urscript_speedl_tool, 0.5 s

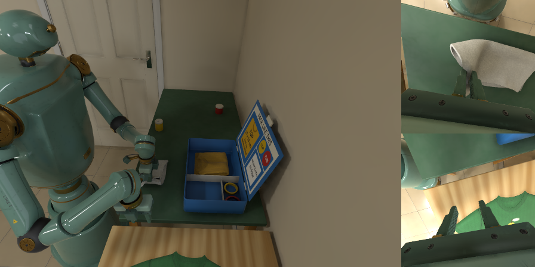R -170 691 419, 9 99 9, 100 -9 -3, 45. L -196 767 672, -1 100 3, 3 -3 100, 9. Base. Camera 1597, 3 59 80, 100 -5 0

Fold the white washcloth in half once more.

speedl(in_tool([0.000, 0.000, 0.000, 0.00, 0.00, 0.00]), a=5) # right
rq_move(151) # right
speedl(in_tool([-0.006, 0.088, -0.030, 0.32, 0.00, 0.01]), a=5) # left
rq_move(244) # left
set_base([0.000, 0.000, 0.000])
